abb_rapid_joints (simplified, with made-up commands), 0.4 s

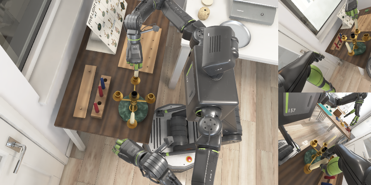R joints 86 55 -65 120 118 -78 -29, 342 -126 308, 0 0 -100, -11 99 0, 10, tips 15 34 124, 24 59 126, 6 58 124, -10 43 56, -22 42 51. L joints 71 79 -27 115 108 -94 0, 361 324 399, 0 0 -100, -76 64 0, 96, tips 15 12 123, 21 -106 124, 4 -106 125, -13 -107 122, -28 -104 102. Torso joints 405. Base. Camera 382 533 1448, -4 -41 -91, -100 -1 5
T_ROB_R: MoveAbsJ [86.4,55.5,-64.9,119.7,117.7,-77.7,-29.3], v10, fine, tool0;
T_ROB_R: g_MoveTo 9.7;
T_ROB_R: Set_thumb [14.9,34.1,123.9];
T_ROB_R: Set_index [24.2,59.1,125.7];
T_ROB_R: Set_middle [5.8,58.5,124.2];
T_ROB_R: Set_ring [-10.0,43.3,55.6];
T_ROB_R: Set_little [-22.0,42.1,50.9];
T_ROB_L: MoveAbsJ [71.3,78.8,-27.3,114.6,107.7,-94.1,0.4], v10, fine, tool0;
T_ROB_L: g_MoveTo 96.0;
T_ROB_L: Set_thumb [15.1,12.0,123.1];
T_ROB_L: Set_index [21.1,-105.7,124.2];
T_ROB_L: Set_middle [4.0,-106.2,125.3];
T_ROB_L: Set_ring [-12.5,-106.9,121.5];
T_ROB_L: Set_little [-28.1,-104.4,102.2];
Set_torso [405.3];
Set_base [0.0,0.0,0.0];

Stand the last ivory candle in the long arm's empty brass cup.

T_ROB_R: MoveAbsJ [83.5,56.6,-65.2,119.7,117.1,-75.8,-31.7], v40, fine, tool0;
T_ROB_R: g_MoveTo 0.0;
T_ROB_R: Set_thumb [16.7,46.3,119.9];
T_ROB_R: Set_index [22.6,50.9,123.0];
T_ROB_R: Set_middle [5.7,54.0,122.3];
T_ROB_R: Set_ring [-10.4,42.9,55.8];
T_ROB_R: Set_little [-21.6,42.1,50.9];
